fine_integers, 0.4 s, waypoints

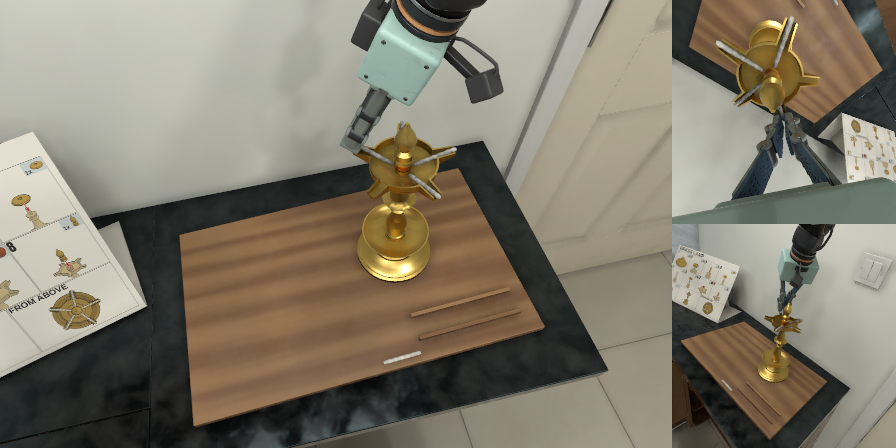R 596 57 257, 19 32 -93, -86 51 0, 5. Base. Camera 206 119 657, 55 -4 -83, -14 -99 -5
59587,5708,25748,-13931,24284,2653,510,0,0,0

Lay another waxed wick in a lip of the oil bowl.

59593,5705,25775,-13928,24293,2646,1310,-9,8,0
